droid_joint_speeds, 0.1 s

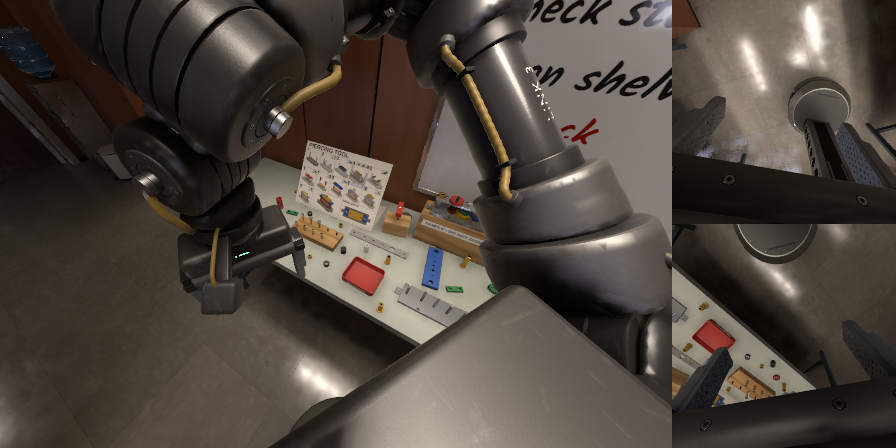R joints 129 4 -87 126 -69 34 -140, 316 -16 449, 0 0 -100, 0 100 0, 110. L joints -27 138 29 105 -70 38 136, 466 429 470, 0 0 -100, 0 -100 0, 110. Torso joints 900. Base. Head -28 46. Camera 121 -38 747, 61 -33 -72, -47 -88 0

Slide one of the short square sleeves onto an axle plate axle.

[-0.17, 0.23, -0.12, 0.26, -0.02, -0.20, 0.38, 0.36, -0.01, 0.02, 0.01, -0.01, 0.00, 0.01, 0.01, 0.00, -0.001, 0.000, 0.000, 0.00, 0.00, 0.00]
